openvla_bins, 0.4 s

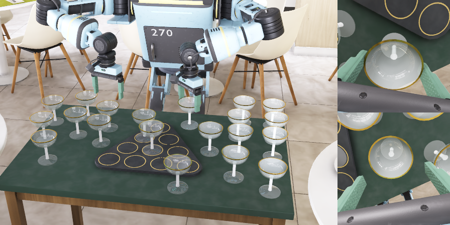R -240 -78 1844, 0 88 47, -90 -21 39, 106. L 80 -34 1797, 3 88 48, -56 -38 74, 91. Base. Camera 960, -1 -88 -48

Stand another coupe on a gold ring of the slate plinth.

70 115 171 129 156 143 245 86 147 98 128 154 143 197 128 128 128
